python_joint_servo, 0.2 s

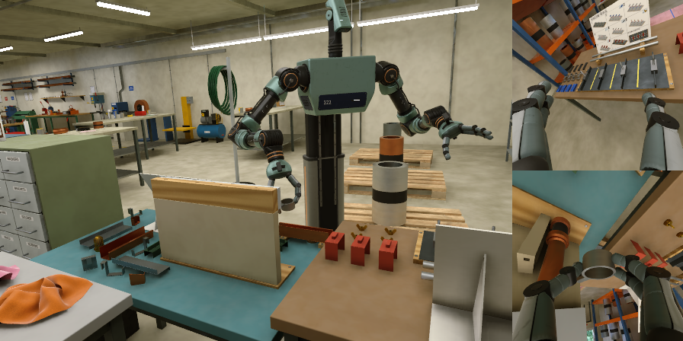R joints -8 44 111 41 -69 -67, 493 -386 228, 48 7 -88, 10 99 14, 40, tips 0 -28 145, 12 27 146, -12 30 146. L joints -15 36 130 17 -42 76, 535 287 366, 91 -14 -39, -34 -79 -52, 126, tips 0 75 145, 12 -74 147, -12 -74 147. Torso joints 817. Base. Camera 1587 -693 614, -96 18 -23, 20 98 -6
right.servo_j([-0.136, 0.773, 1.938, 0.713, -1.196, -1.168])
right.gripper.move(0.040)
right.move_thumb(0.000, -0.028, 0.145)
right.move_index(0.012, 0.027, 0.146)
right.move_middle(-0.012, 0.030, 0.146)
left.servo_j([-0.269, 0.621, 2.264, 0.289, -0.739, 1.328])
left.gripper.move(0.126)
left.move_thumb(0.000, 0.075, 0.145)
left.move_index(0.012, -0.074, 0.147)
left.move_middle(-0.012, -0.074, 0.147)
torso.move(0.817)
base.move(0.000, 0.000, 0.000)

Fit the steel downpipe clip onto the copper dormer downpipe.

right.servo_j([-0.101, 0.792, 2.013, 0.618, -1.298, -0.858])
right.gripper.move(0.026)
right.move_thumb(0.000, -0.003, 0.136)
right.move_index(0.012, 0.009, 0.140)
right.move_middle(-0.012, 0.008, 0.140)
